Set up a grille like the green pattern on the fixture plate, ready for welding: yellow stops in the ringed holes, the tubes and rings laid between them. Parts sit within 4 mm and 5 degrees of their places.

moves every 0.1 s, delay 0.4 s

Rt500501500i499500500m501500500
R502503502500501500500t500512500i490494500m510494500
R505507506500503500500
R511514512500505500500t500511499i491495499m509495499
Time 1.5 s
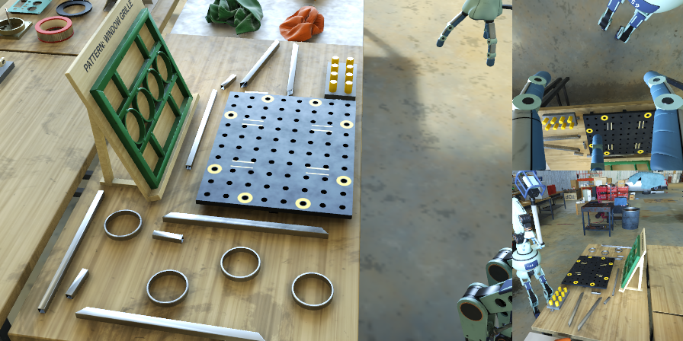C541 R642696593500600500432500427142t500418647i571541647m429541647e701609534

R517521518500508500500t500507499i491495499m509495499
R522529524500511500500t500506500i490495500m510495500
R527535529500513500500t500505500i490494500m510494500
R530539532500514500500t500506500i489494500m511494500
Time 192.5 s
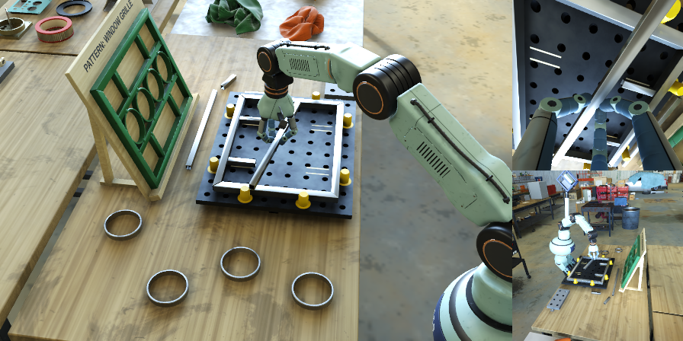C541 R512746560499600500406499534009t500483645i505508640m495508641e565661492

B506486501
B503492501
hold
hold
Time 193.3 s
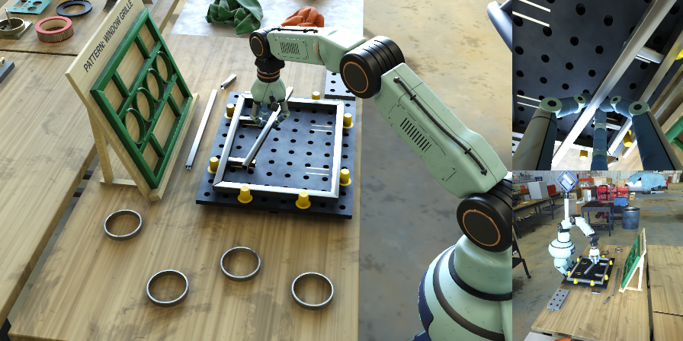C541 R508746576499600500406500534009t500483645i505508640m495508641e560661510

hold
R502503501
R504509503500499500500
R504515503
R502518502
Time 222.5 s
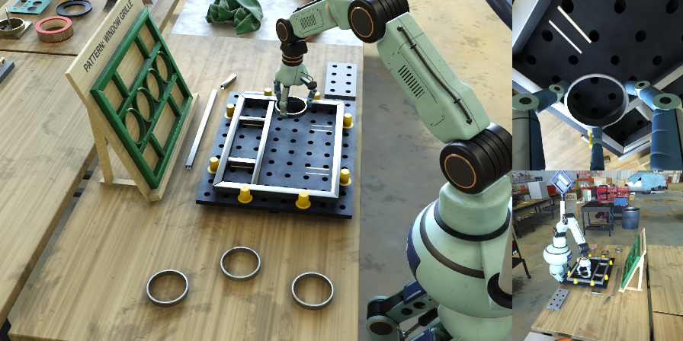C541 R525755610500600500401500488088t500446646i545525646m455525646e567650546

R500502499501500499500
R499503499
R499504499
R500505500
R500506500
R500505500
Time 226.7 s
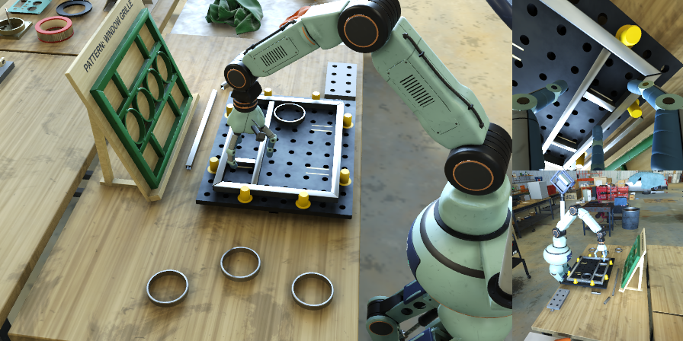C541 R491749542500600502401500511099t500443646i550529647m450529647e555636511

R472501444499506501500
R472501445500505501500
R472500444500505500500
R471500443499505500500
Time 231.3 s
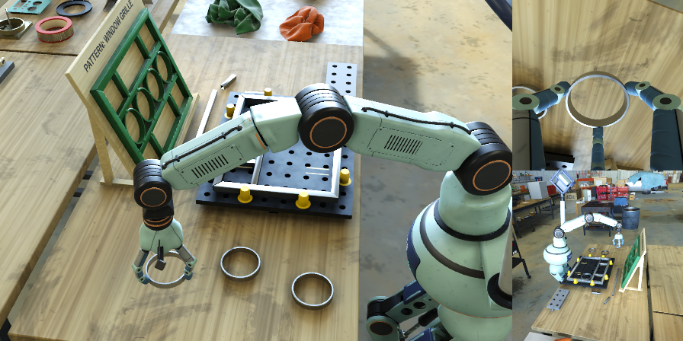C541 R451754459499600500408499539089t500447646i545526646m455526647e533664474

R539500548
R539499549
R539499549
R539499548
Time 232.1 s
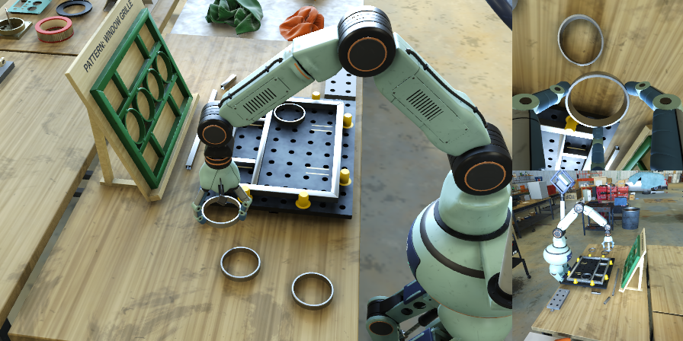C541 R482748498499600500408499539089t500447646i545526646m455527647e552635493

R538500548
R534503542
R528509535
R520514525
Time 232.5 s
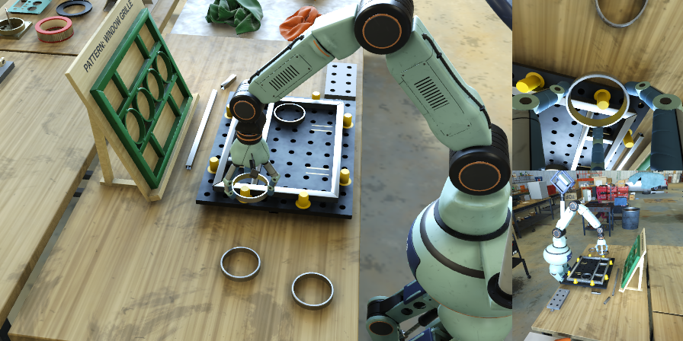C541 R498748519499600500408499539089t500447646i545526646m455527647e561628501

R509516512
R502512503
R500505500i469483492m531483492
R500501500
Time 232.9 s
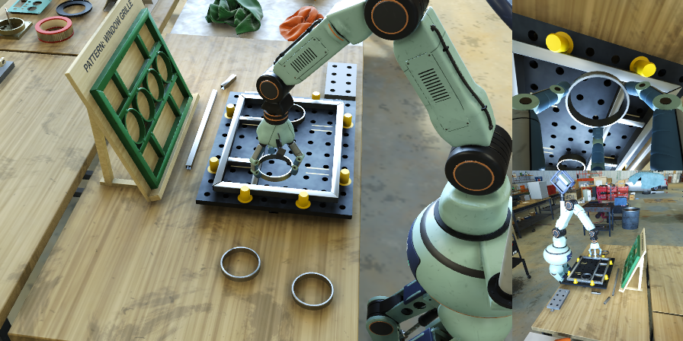C541 R513750538499600500408499539089t500447646i545526646m455527647e567626508

hold
hold
R500500500
R499502501
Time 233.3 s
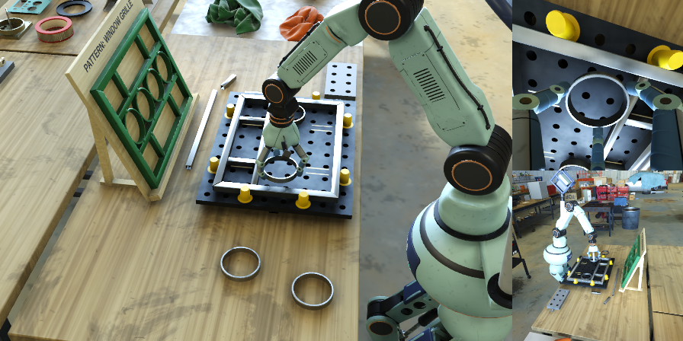C541 R516755541500600500408500539089t500447646i545526646m455527647e565628511

R499504501501501500500
R500505501
R500505500500500500500
R500505500
R500505500
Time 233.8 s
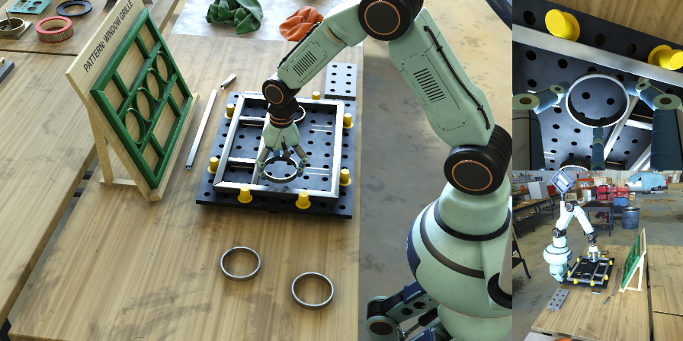C541 R515756541500600500408500539089t500447646i545526646m455527647e564629511

R500505500
R500505500
R500505500
R499504499
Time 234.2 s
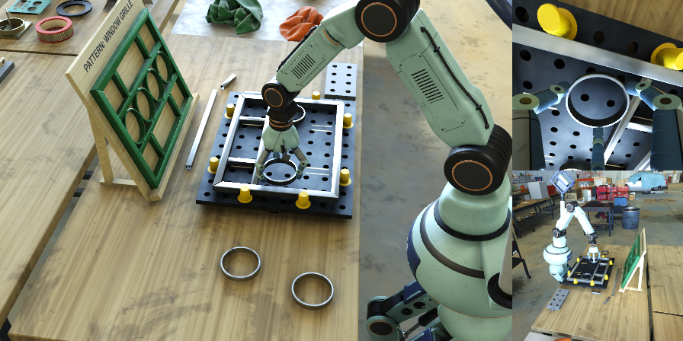C541 R515758542500600501408499540089t500447646i545526646m455527647e563629512

R497503498
R497502498
hold
Rt500523497i468484493m530483493
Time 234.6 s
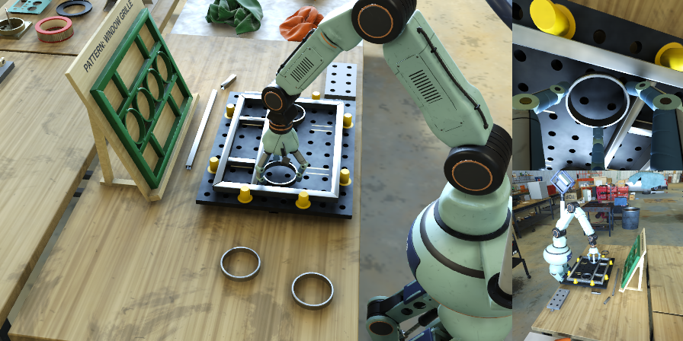C541 R515761542500600501408500540089t500447646i545526646m455527647e562631513

hold
hold
Rt500512499i484491498m516491498
Rt500499500i500499500m501500500
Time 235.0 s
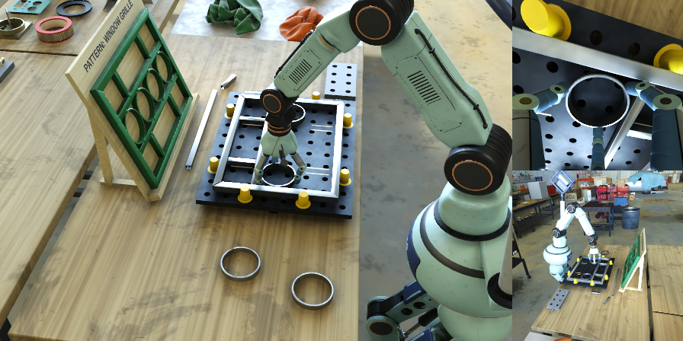C541 R514762541500600501408500540089t500447646i545527646m455527647e561631513

Rt500498500i502501500m498501500
Rt500496500i503502500m497502500
Rt500496500i503502500m497502500
Rt500497500
hold
Rm499500500
R500496500
R500488500
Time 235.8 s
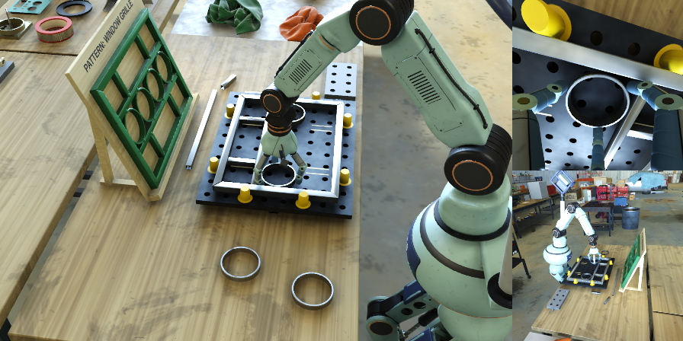C541 R514762541500600501408500540097t500442646i549529647m452529647e561631513

R498478495500499500500t500501500
R495469486500498500500
R490472472500496500500
R485483457500494500500
R481494448500492500500
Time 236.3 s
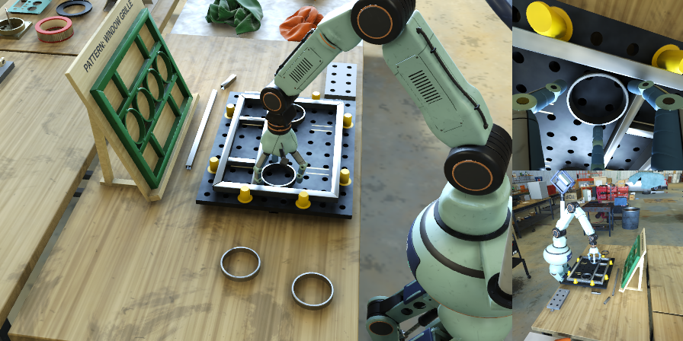C541 R514758541500600501408499539099t500442646i549529647m451529647e564629511

R479498444499491500500
R479500443499491500500
R479501443499492500500
R479501443499492500500
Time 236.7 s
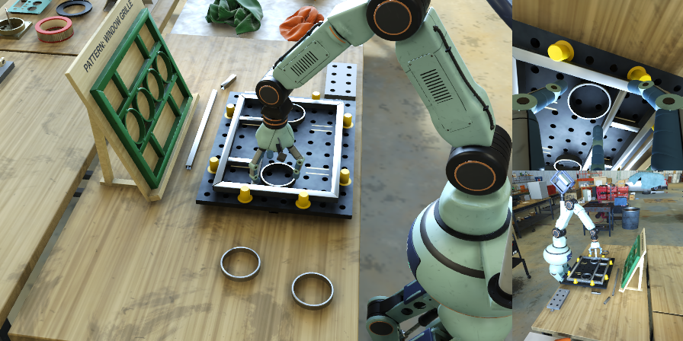C541 R510749529500600501406499534099t500442646i549529647m451529647e567625504

R478500442499491500500
R480504446499491500500
R482511451499493500500
R486520463499495500500
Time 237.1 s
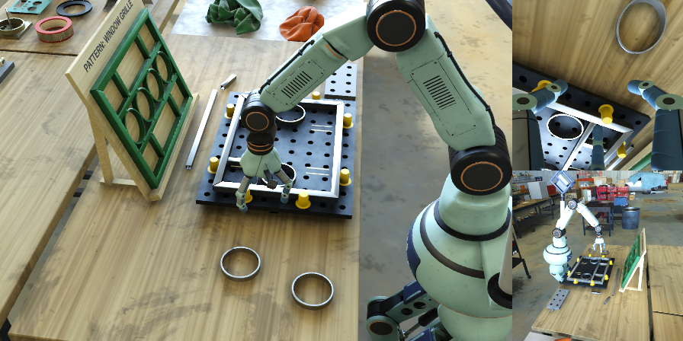C541 R500748501500600501402500520099t500442646i549529647m451529647e562626492

R492528478499496501500
R497529491
R499523498
R500514500
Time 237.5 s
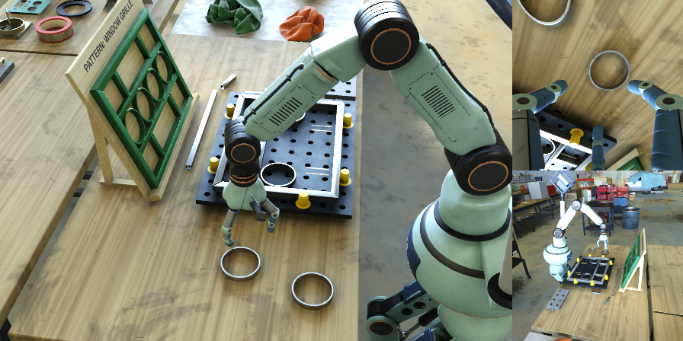C541 R492751478500600501400500508099t500442646i549529647m451529647e555632484

R500506500
R500501500500500500500
hold
hold
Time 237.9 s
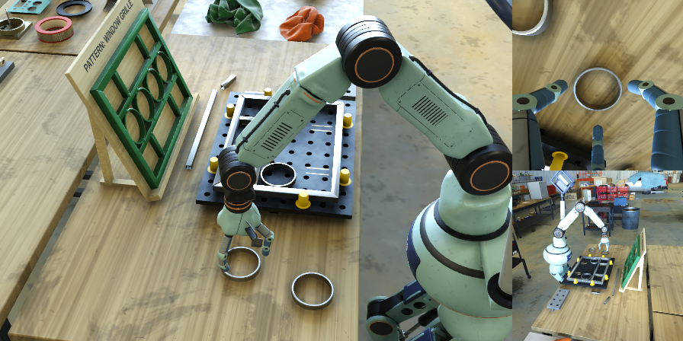C541 R491762474500600500400500506099t500442646i549529647m451529647e550636482

R500505501t500496500i504502500m496502500
R500511501
R500514500t500496500
R500515500
R500513500
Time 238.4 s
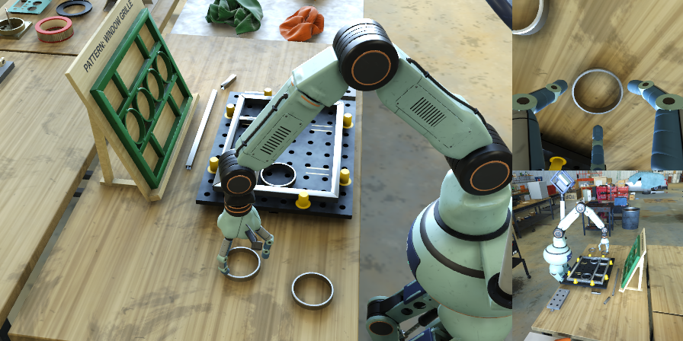C541 R491763474500600500400500506099t500442646i549529647m451529647e549638482

R500511500m499500500
R500505500
hold
hold
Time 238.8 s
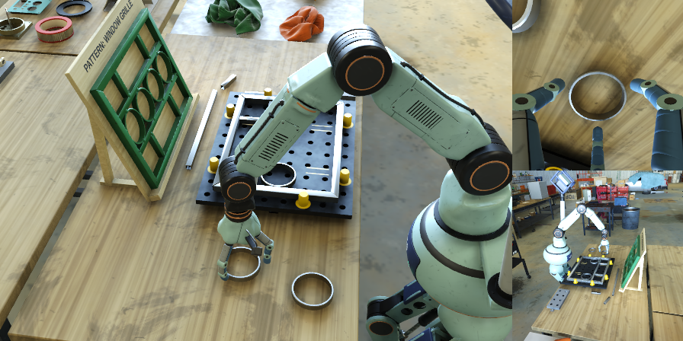C541 R491769474500600500400500506107t500438646i553531647m447531647e547640482

hold
Rt500513500i490494500m510495500
hold
Ri491494500m510494500
Ri490494500m510494500
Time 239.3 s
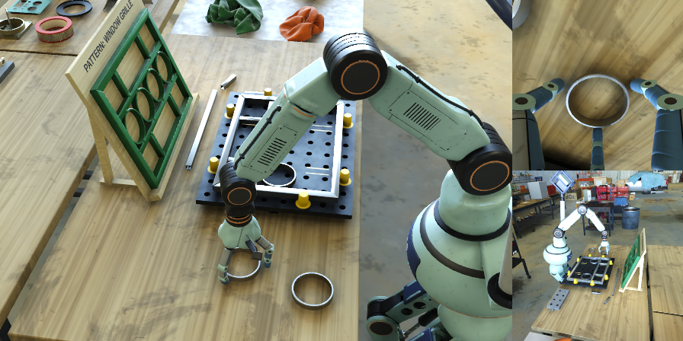C541 R491771474500600500400500506107t500438646i553531647m447531647e545642482

Rt500519497i471483494m528483494
Rt500534492i456474484m543475484
R500496500t500536491i455474482m544475483
R500489500t500533492i458476484m542477485
R500478500t500530494i461478487m538479488
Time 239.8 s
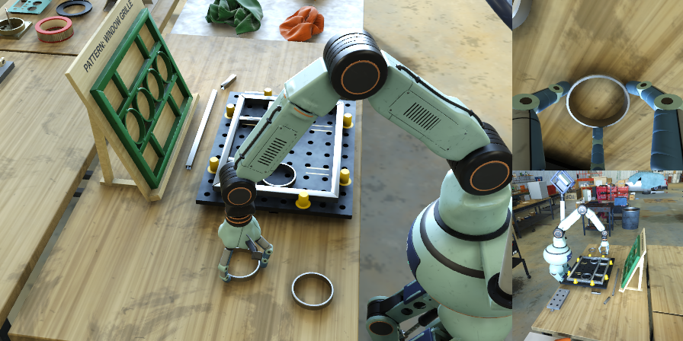C541 R491771474500600500400500506091t500447647i546527647m454527647e546642482

R501468500t500526495i465479489m535480490
R501462504t500524496i467480491m533482492
R503460511t500522497i469481492m531483493
R507467524i470482493m530483493
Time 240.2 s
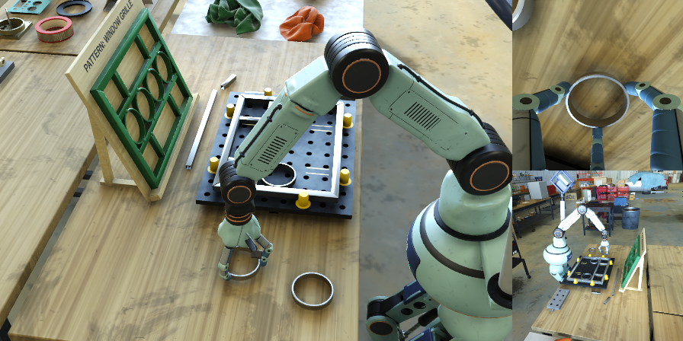C541 R491769474500600500400500506088t500448646i545526647m455526647e547641482

R511478540500499500500t500522497m529484493
R514489551
R516496556500499500500t500523497m530483493
R517499557500498499500
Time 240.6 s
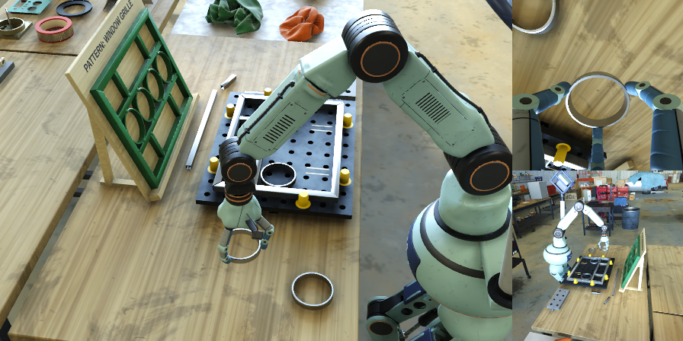C541 R492752478499600500400499506089t500448646i545526647m455526647e557630485

R516500557
R516500558501499500500
R517500559501499500500
R517500557501498500500
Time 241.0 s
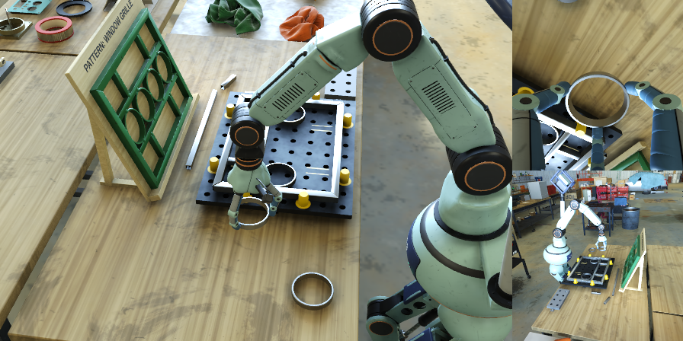C541 R497748497499600499400499504089t500448646i545526647m454526647e561627492

R516500558i469482492m531483493
R516500557501499500500
R516500557501499499500
R516499558501499499500
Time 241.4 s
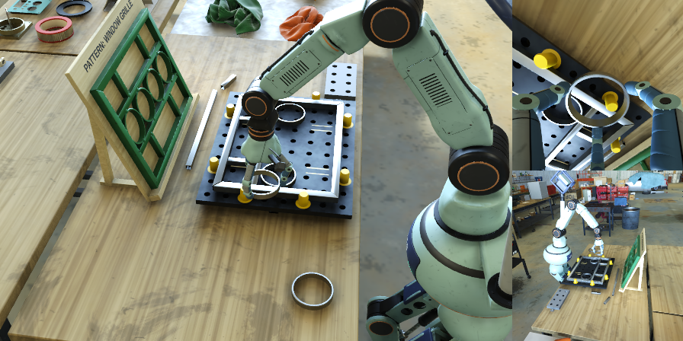C541 R504748522499600499400499502089t500447646i545526647m454526647e564626502

R516500558501499500500
R516500556501498500500
R517501556
R515504551
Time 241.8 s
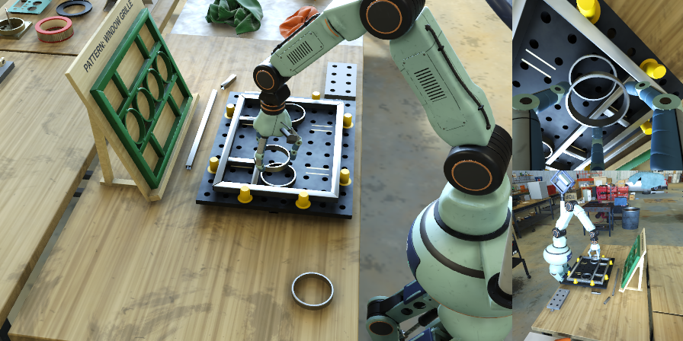C541 R512748551500600500400500500089t500447646i545526647m454526647e566629515

R512510543501499500500
R508514529
R503515513
R500511503
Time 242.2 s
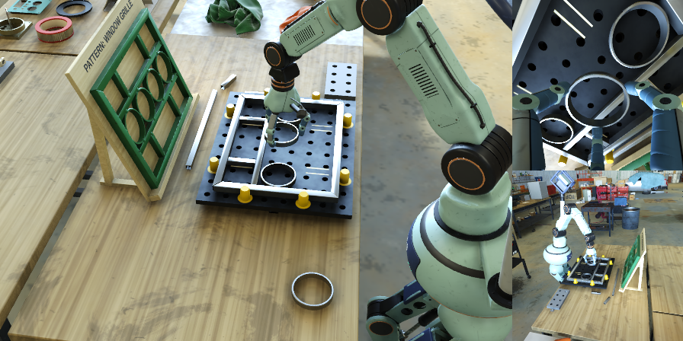C541 R518748572500600500400500498089t500447646i545526647m454526647e567633524

R500505500
hold
hold
R500500499
